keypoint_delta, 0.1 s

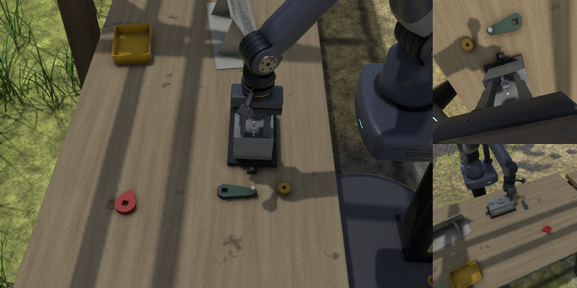R 78 855 799, -1 100 1, -100 -1 7, 40. Base. Camera 958, -1 75 66, 100 1 0

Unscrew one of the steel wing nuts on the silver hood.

R501500500459499503539500497 B500500500
